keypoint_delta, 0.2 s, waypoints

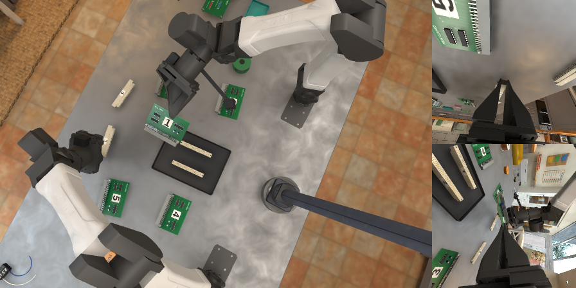R -101 713 183, -65 39 -65, -16 -91 -39, 1. L -328 841 87, 12 90 42, -97 1 25, 11. Camera 866, 0 99 15, 100 0 0

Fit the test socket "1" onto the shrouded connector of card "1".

R500500500499496498501504502 L516478496504498501486497510
